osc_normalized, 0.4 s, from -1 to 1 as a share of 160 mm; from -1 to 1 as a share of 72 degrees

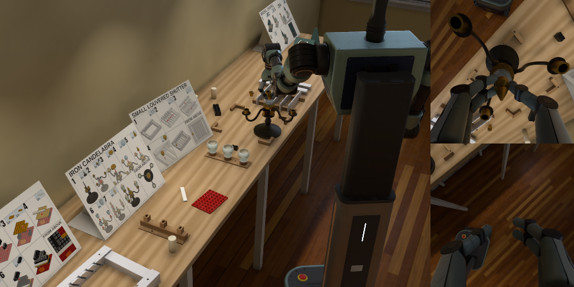R 465 -216 279, 35 2 -94, 32 -94 10, 35, tips 0 -26 146, 12 26 147, -12 25 146. L 635 247 204, 1 0 -100, -21 98 -1, 15, tips 0 18 145, 12 -15 147, -12 -13 146. Base. Camera -1676 670 1424, 84 -6 -54, -7 -100 0

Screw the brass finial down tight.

[0.000, 0.000, 0.000, 0.000, 0.000, 0.000, 0.45, 0.000, 0.000, 0.000, 0.000, 0.000, 0.000, 0.000, 0.000, 0.000, 0.001, -0.001, 0.001, -0.004, 0.002, -0.108, 0.99, 0.000, 0.000, 0.000, 0.000, 0.000, 0.000, 0.000, 0.000, 0.000, 0.000, 0.000, 0.000]
